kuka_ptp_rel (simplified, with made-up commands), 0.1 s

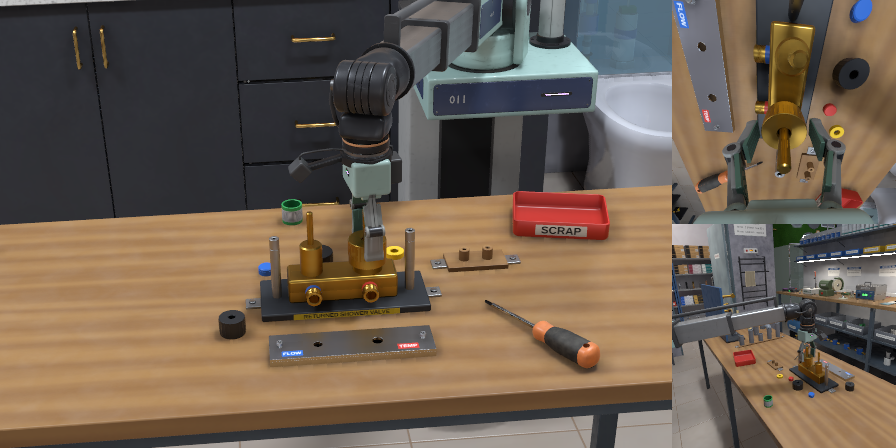R joints 23 97 197 197 0 -97 -121, 831 -326 94, 0 0 -100, -99 -14 0, 63. Torso joints 503. Base. Camera 2130 -461 798, -89 6 -46, 8 100 -2

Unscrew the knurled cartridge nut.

PTP_REL {A1 -0.07, A2 0.01, A3 -0.2, A4 -0.2, A5 -0.22, A6 0.08, A7 12.71}
